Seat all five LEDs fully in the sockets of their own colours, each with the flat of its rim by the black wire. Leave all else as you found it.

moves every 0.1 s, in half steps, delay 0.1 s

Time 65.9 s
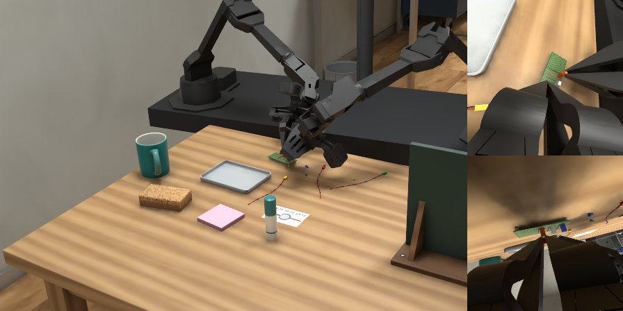C526 R527690653462558428588499453004 L525694645464579550560478577000

R502484499
R502486499500500496500
R503486501
R503486501500500496500
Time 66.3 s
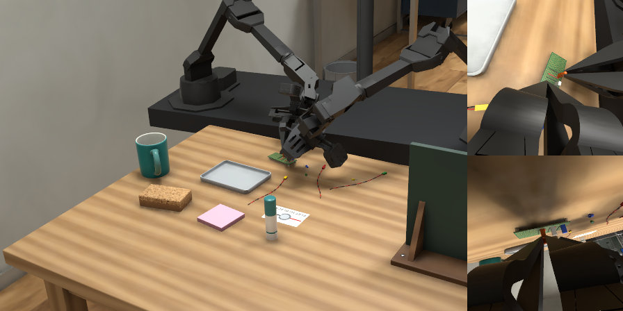C526 R527690653462558428588499453004 L525694645464579550560478577000

hold
hold
R501486497499500498500
R502488495
R502490495502500499500
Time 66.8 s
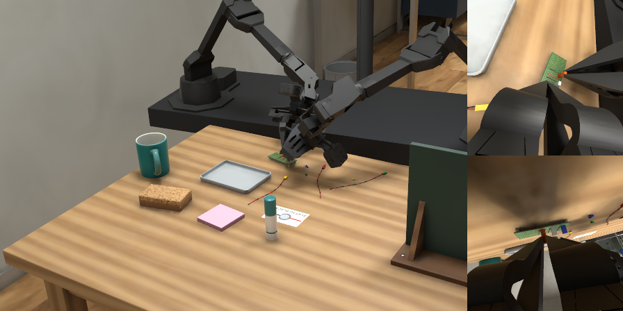C526 R527690653462559429588500453004 L525694645464579550560478577000

R502492495
R503496497502502499500
R503502497502500499500
R502506499
